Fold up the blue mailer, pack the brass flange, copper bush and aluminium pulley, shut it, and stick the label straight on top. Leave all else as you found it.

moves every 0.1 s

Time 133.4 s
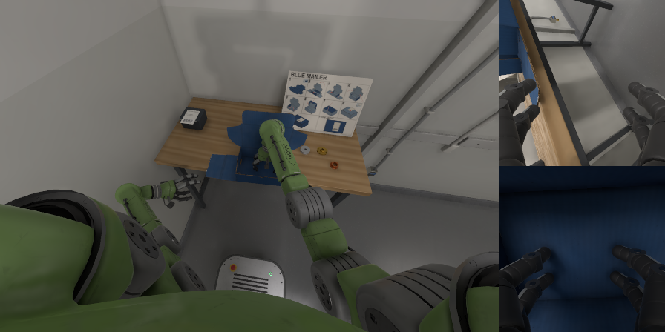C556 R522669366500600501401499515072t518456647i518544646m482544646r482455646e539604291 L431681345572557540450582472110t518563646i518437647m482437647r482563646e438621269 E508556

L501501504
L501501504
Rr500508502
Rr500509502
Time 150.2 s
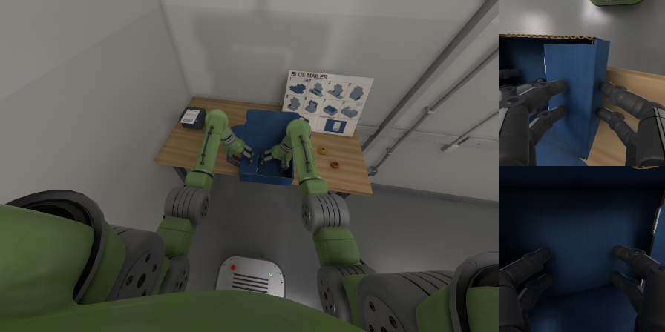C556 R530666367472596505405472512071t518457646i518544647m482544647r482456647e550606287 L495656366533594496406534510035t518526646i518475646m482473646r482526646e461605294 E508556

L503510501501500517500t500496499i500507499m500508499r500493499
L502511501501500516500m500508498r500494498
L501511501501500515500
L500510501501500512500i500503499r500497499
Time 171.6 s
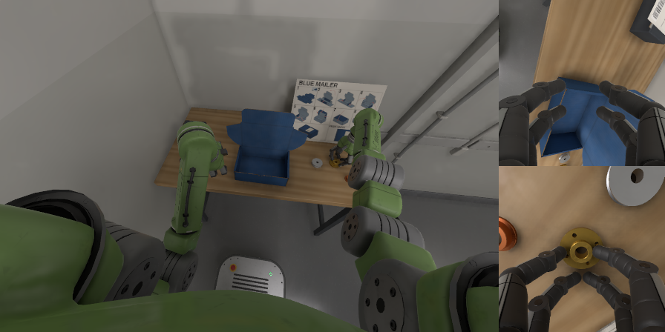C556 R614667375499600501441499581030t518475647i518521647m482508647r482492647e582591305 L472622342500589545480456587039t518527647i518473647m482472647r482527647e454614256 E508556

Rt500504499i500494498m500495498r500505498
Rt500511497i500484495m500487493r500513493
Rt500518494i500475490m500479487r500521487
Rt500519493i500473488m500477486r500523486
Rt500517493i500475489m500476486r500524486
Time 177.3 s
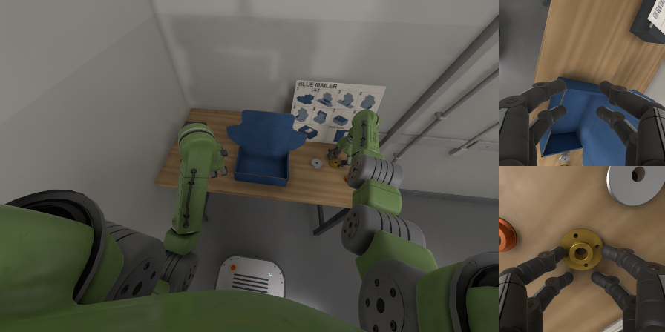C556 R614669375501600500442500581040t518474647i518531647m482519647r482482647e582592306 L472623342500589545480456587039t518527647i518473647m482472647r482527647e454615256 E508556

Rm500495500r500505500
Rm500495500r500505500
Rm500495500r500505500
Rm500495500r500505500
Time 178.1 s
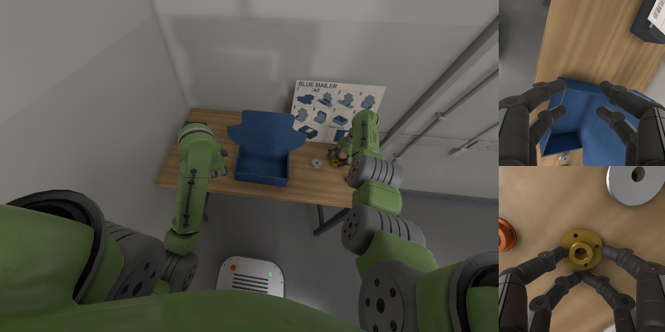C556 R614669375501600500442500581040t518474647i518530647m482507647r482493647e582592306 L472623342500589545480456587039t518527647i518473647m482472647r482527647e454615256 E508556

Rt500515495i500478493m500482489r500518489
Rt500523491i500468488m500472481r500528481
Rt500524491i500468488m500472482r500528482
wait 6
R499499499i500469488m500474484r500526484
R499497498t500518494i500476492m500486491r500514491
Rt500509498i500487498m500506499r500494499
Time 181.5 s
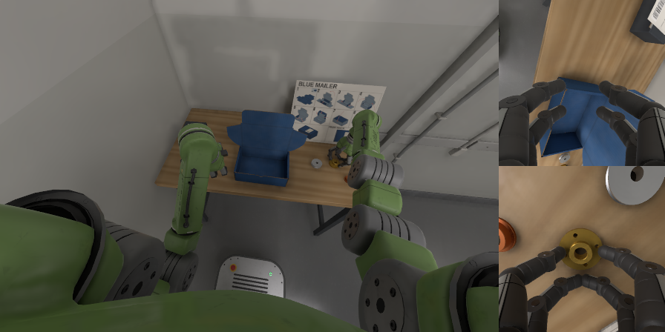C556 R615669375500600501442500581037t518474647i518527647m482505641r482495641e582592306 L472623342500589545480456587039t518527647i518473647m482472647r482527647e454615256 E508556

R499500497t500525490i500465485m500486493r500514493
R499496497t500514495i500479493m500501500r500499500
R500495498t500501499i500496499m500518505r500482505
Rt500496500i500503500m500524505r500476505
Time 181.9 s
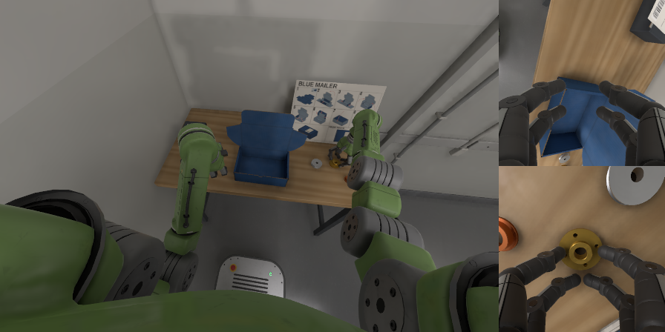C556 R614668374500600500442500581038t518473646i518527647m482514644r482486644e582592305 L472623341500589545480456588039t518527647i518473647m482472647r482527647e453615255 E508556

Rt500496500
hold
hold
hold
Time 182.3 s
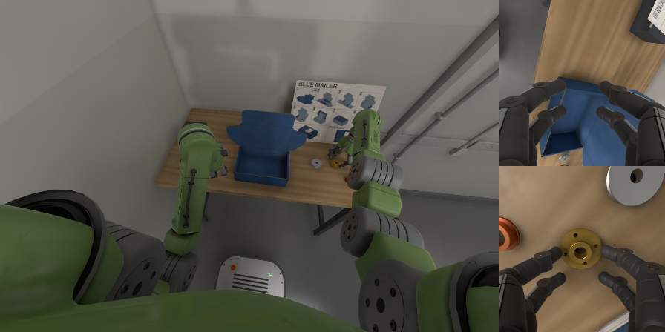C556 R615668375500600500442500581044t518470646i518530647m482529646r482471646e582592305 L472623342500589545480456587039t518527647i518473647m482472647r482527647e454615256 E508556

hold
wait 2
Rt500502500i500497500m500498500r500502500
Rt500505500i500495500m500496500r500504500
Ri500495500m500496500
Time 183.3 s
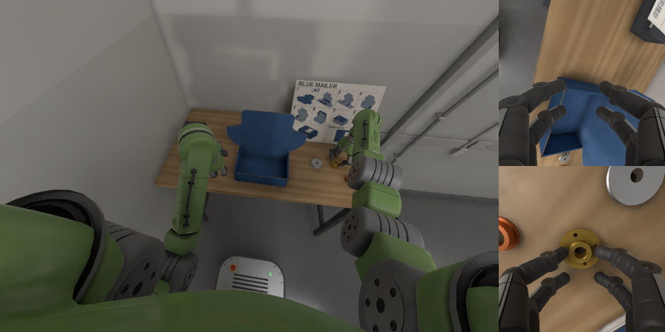C556 R614668375500600500442500581027t518478646i518522646m482522646r482478646e582592305 L472623341500589545480456588039t518527647i518473647m482472647r482527647e454615255 E508556

Rt500504499i500494498m500495499r500505499
Rt500498501i500503501m500503501r500498501
Rt500499501i500503501m500502501
Rt500498501
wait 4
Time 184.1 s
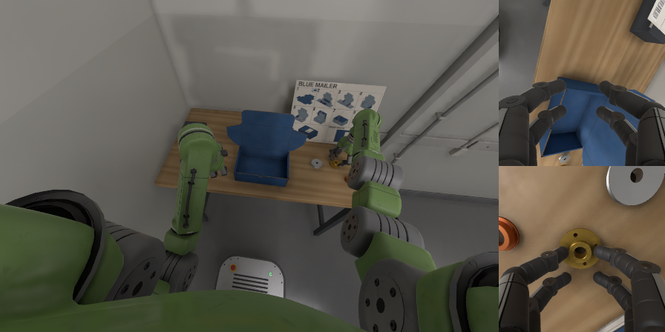C556 R614668375500600500442500581029t518477647i518522647m482522646r482478646e582592305 L472623341500589545480456588039t518527647i518473647m482472647r482527647e454615255 E508556

R499501499
R499504499t500503500i500497500m500497500r500502500
Rt500505500i500495500m500495500r500504500
Rt500501500
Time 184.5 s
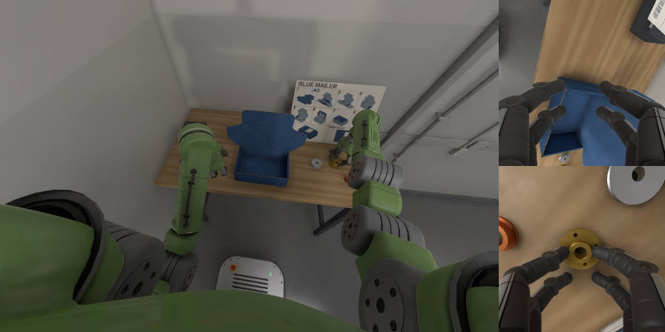C556 R615668375500600500442500581025t518479647i518520647m482519647r482480646e582592306 L472623342500589545480456587039t518527647i518473647m482472647r482527647e454615256 E508556

Ri500495500m500495500r500504500
Ri500501500m500495500r500504500
Ri500501500m500495500r500504501
Rm500495500r500504501
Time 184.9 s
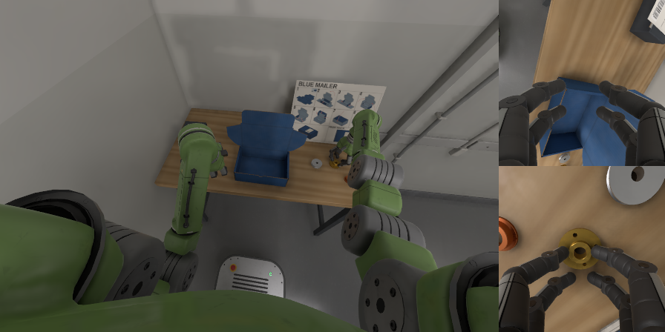C556 R615668375500600500442500581025t518478647i518519646m482513647r482485647e582592306 L472623342500589545480456588039t518527647i518473647m482472647r482527647e454615256 E508556

R499502498m500495500r500505500
Rm500495500r500506500
Rm500495500r500506500
Rm500495500r500505500
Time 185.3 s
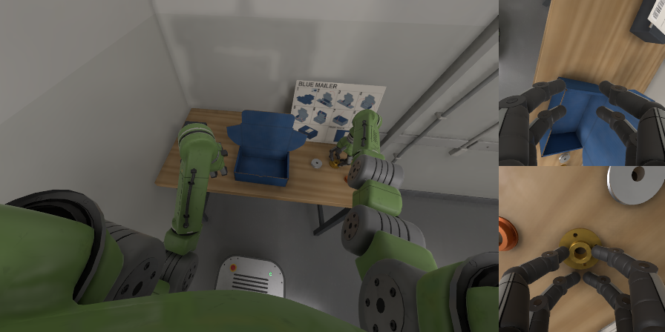C556 R615668375500600500442500581025t518478647i518519646m482508647r482491647e582592306 L472623342500589545480456587039t518527647i518473647m482472647r482527647e454615256 E508556

Rm500496500r500506500
Rt500511497i500485495m500486493r500515493
Rt500522491i500471486m500473482r500528482
Rt500530485i500461477m500464472r500536472
hold
Ri500461478m500465474r500536474
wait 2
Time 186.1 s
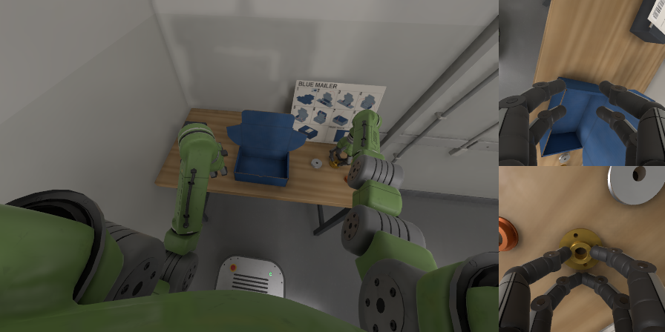C556 R615669375500600500442500581020t518481646i518517645m482504645r482495646e582592306 L472623342500589545480456587039t518527647i518473647m482472647r482527647e454615256 E508556

hold
R498498499
R498496499
R499492499
R499492497t500522489i500469481m500466475r500535474
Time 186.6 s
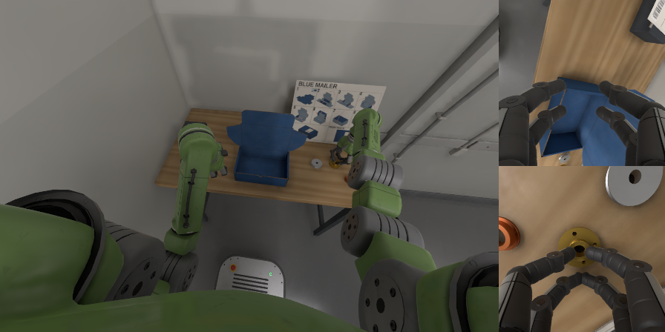C556 R614667375500600500442500581010t518486644i518512645m482504645r482495646e582591305 L472623342500589545480456588039t518527647i518473647m482472647r482527647e454615255 E508556

R500486499i500467479m500465474
R499483499
R498488498
R499494498
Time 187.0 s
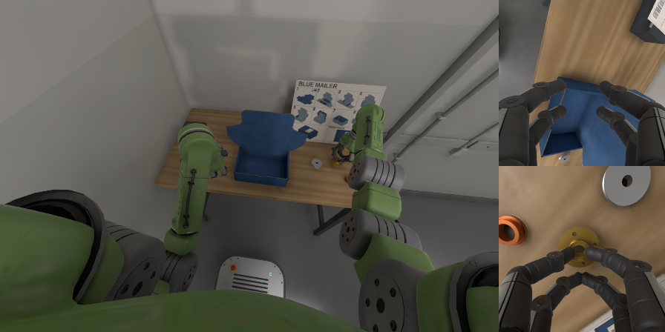C556 R614662375500600500442500581010t518486644i518511645m482504645r482495646e581591304 L472623341500589545480456588039t518527647i518473647m482472647r482527647e453615255 E508556

hold
hold
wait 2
R499498499
R499498500
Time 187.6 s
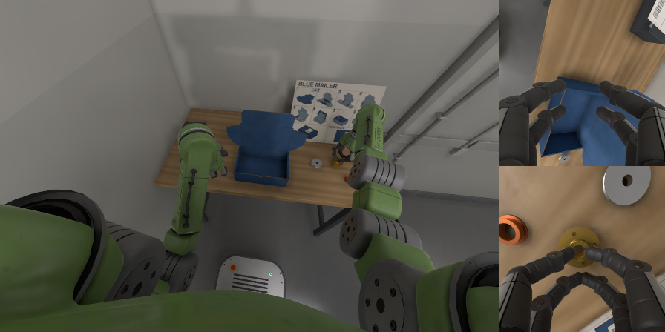C556 R615662375500600500442500581010t518485644i518512645m482504645r482495646e582590305 L472623341500589545480456588039t518527647i518473647m482472647r482527647e453615255 E508556

hold
hold
hold
R498485498e500497499
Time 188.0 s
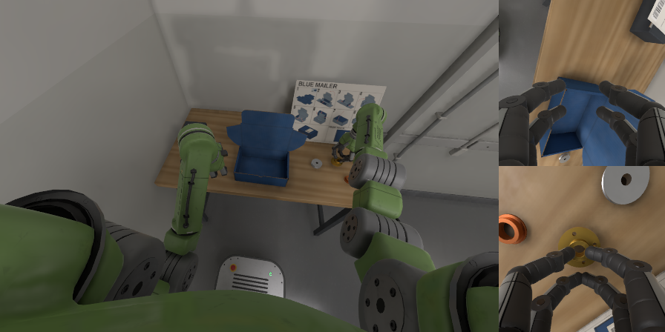C556 R615662375500600500442500581010t518485645i518512645m482504645r482495646e582590305 L472623341500589545480456588039t518527647i518473647m482472647r482527647e453615255 E508556

R497470498e499494499
R492458495
R484457491
R476467487500505501500
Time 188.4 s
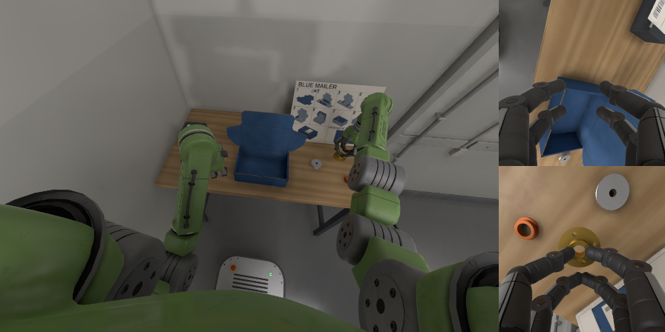C556 R611648373501600501442500581011t518485645i518512645m482504645r482495646e579589302 L472624341500589545480456588039t518527647i518473647m482472647r482527647e453616255 E508556

R471482483499510501500
R463493478499515501500
R457497474499518500500
R451499469499520500500
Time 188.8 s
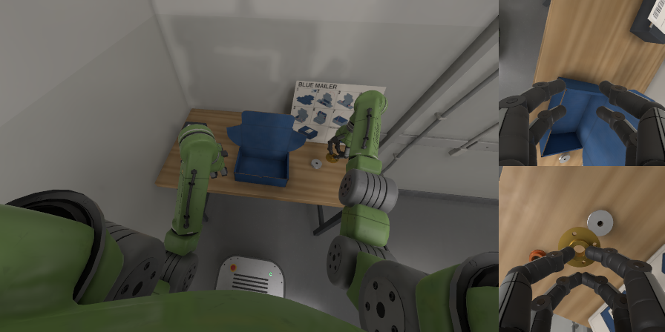C556 R597644365501600501459499591011t518485645i518512645m482504645r482495646e570591293 L472624341500589545480456588039t518527647i518473647m482472647r482527647e453616255 E508556

R447499468499521501500
R445498471499520501500
R445499475499520501500e477507476
R447500483499518501500
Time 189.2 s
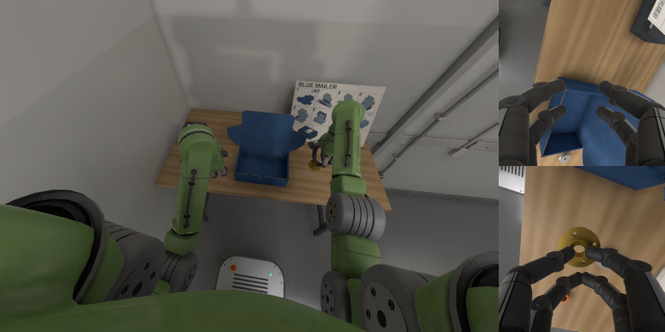C556 R575643354501600501487499599011t518485645i518512645m482504645r482495646e559594279 L472624342500589545480456588039t518527647i518473647m482472647r482527647e454615256 E508556

R448500492499516501500
R446499500499511501500
R442500505499507501500
R438500509499505501500
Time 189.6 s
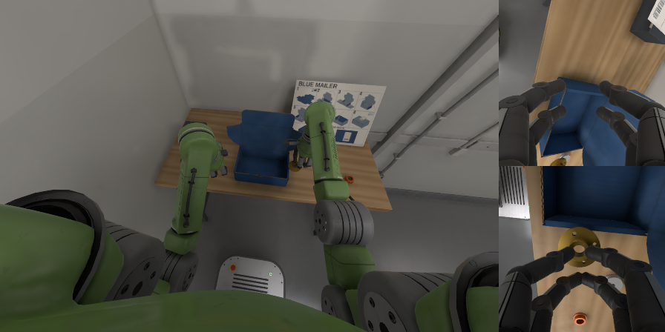C556 R552643354501600500504500600011t518485645i518512645m482504645r482495646e551592277 L472623342500589545480456588039t518527647i518473647m482472647r482527647e454615256 E508556

R436500512500504501500
R436500513500504501500
R438500513500504501500
R442500513501504501500
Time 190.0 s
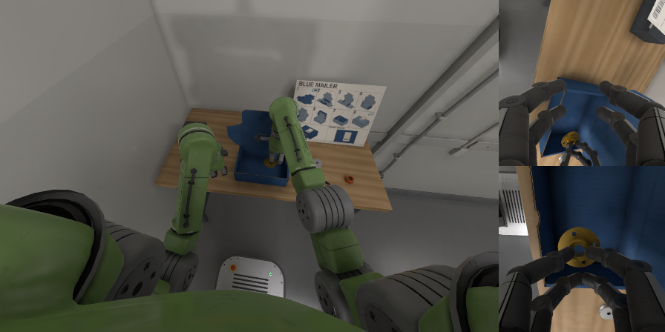C556 R526643360501600499510501599011t518485645i518512645m482504645r482495646e541588285 L472623342500589545480456587039t518527647i518473647m482472647r482527647e454615256 E508556

R449501512501504501500
R459505510501504501500
R469511507501503501500
R480526504
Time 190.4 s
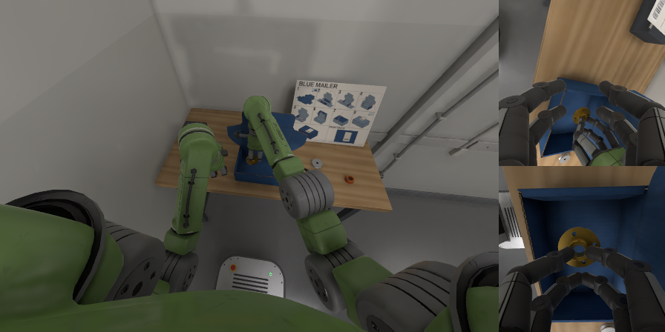C556 R508646364501600499516501599011t518485645i518512645m482504645r482495646e532586292 L472623342500589545480456587039t518527647i518473647m482472647r482527647e454615255 E508556

R489539502
R497542500
R500535499501500501500
R502526499
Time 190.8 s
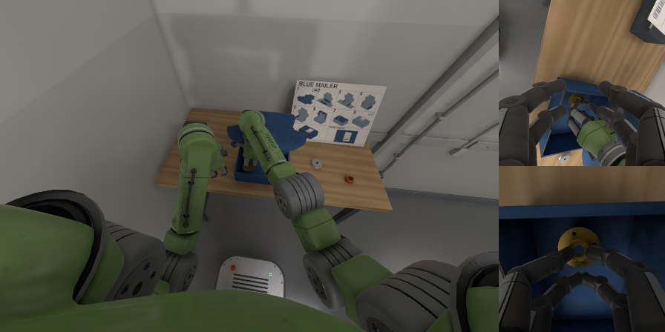C556 R504662365501600499516501599011t518485645i518512645m482504645r482495646e530593293 L472623342500589545480456588039t518527647i518473647m482472647r482527647e454615255 E508556

R502517499
R502508499
R501502499i500467479m500465475
Rt500515493i500478487m500478485r500522485
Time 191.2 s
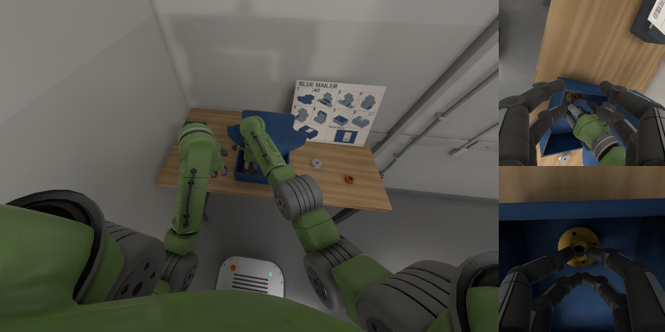C556 R505666366500600500516500599011t518485645i518512645m482504645r482495646e531595294 L472623342500589545480456587039t518527647i518473647m482472647r482527647e454615256 E508556

Rt500497500i500501498m500505498r500495498
Rt500484502i500519501m500526501r500475501
Rt500481502i500522502m500528502r500473502
Rt500479502
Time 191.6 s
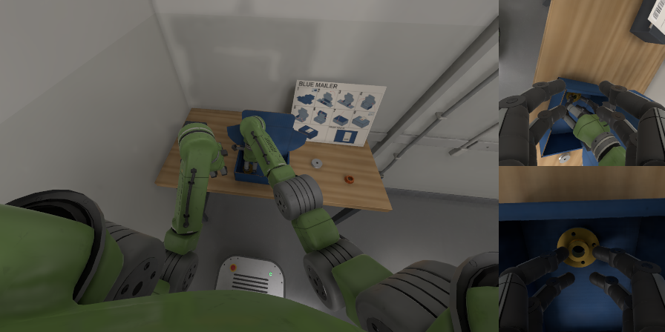C556 R505667366500600500516500599036t518473646i518525646m482523646r482477646e531595293 L472623342500589545480456588039t518527647i518473647m482472647r482527647e454615256 E508556

Rt500492501i500508501
Rt500499500
Rt500503500
hold
hold
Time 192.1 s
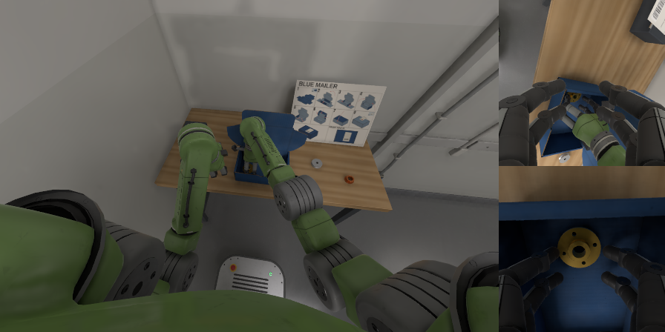C556 R505667365500600500516500599051t518466646i518533647m482533646r482467647e531595293 L472623342500589545480456587039t518527647i518473647m482472647r482527647e454615256 E508556

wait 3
R501500499
R502500499
hold
hold
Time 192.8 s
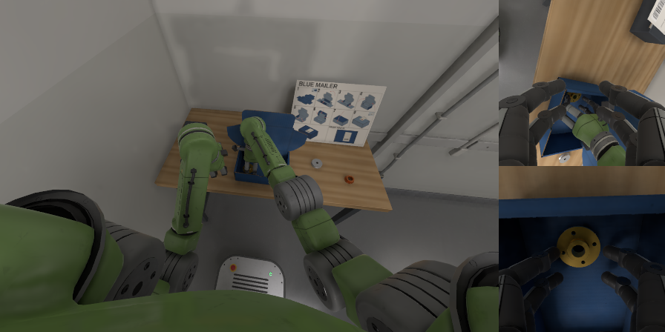C556 R505667366500600500516500599050t518467646i518533647m482533646r482467647e531595293 L472623342500589545480456588039t518527647i518473647m482472647r482527647e454615256 E508556

hold
R501476496503500500500e502502492
R503454494506500499500e504504484
R511445491509500499500e508503478
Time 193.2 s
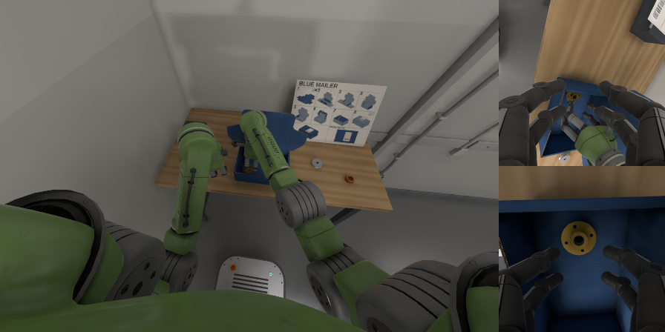C556 R506655364501600506516494599050t518467646i518533647m482533646r482467647e532596289 L472623342500589545480456588039t518527647i518473647m482472647r482527647e454615255 E508556

R523450487509499498500e513501475
R542463484506496498500
R557480482502492499500
R566492484497489499500
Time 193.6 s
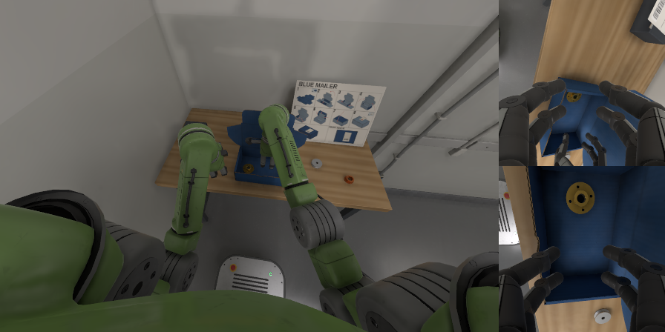C556 R524642359501599514508485599050t518467646i518533647m482533646r482467647e540598278 L472623342500589545480456588039t518527647i518473647m482472647r482527647e454615256 E508556

R570496487494486499500
R572498489492485499500
R572499490492484499500
R573499491493484499500
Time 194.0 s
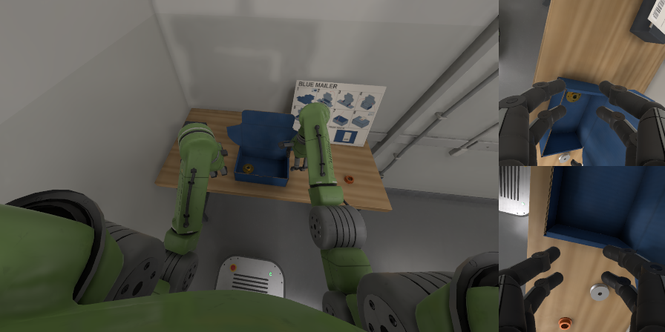C556 R553641354499600505486495599050t518467646i518533647m482533646r482467647e550597275 L472623342500589545480456588039t518527647i518473647m482472647r482527647e454615256 E508556

R573499491494484499500
R573500492496484499500
R575501493498484499500
R575502494500484499500
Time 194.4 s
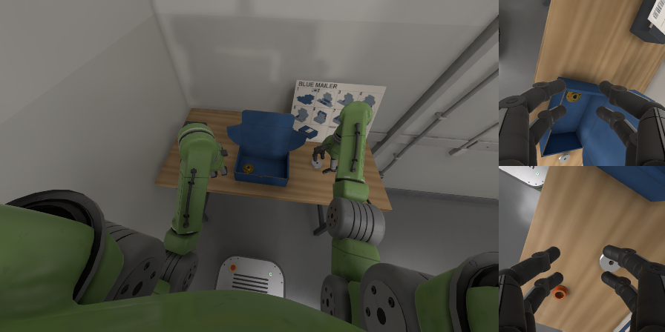C556 R584642351499600500463500593050t518467646i518533647m482533646r482467647e561597279 L472623342500589545480456587039t518527647i518473647m482472647r482527647e454615256 E508556

R574502495500483499500e531508511 Le500499501
R569503496500483499500
R563505497501485499500
R555507497501490498500
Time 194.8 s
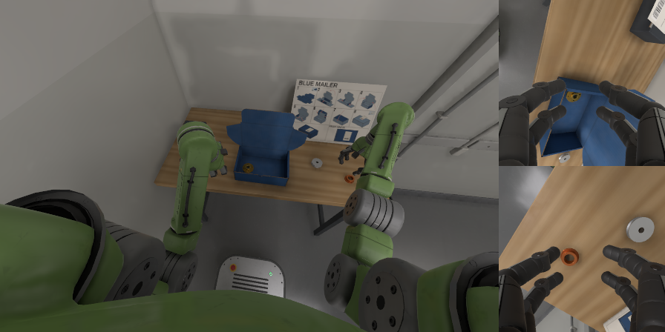C556 R612643349499600500443499582050t518467646i518533647m482533646r482467647e574598283 L472622342500589545480456588039t518527647i518473647m482472647r482527647e453614256 E508556

R545509497
R526506497
hold
R499500499
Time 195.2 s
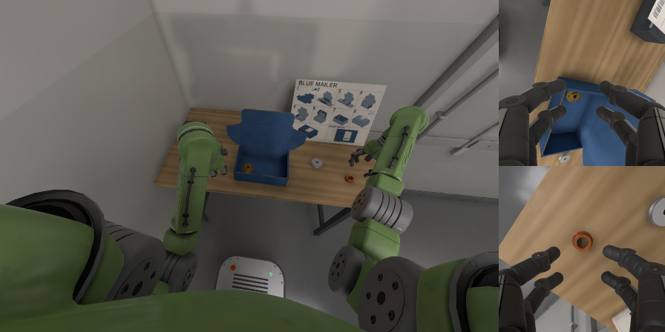C556 R621645348500600500442500581050t518467646i518533647m482533646r482467647e580598285 L472622342500589545480456588039t518527647i518473647m482472647r482527647e453614255 E508556

hold
R499503500t500502500i500498500m500498500r500502500
R499520500t500504500i500494499m500495500r500506499
R498537500t500502500i500498500m500499500r500502500
